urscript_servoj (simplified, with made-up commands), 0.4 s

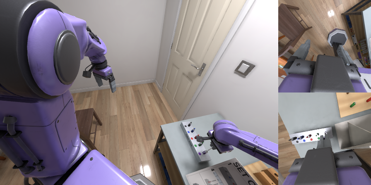R joints 109 47 57 115 -75 -92 148, 486 -228 187, 19 -25 -95, -79 -61 0, 4. L joints 170 -14 -38 113 42 -81 -21, 382 411 422, 0 0 -100, 0 -100 0, 94. Torso joints 796. Base. Camera 122 42 757, 63 37 -68, 51 -86 0
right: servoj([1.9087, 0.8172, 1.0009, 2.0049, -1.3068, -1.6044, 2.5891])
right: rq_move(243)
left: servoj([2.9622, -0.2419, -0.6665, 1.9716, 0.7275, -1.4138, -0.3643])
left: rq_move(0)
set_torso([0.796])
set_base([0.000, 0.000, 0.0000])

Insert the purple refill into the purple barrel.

right: servoj([1.7782, 0.7718, 0.9625, 1.9440, -1.4658, -1.4891, 2.5994])
right: rq_move(254)
left: servoj([2.9619, -0.2422, -0.6661, 1.9738, 0.7271, -1.4109, -0.3659])
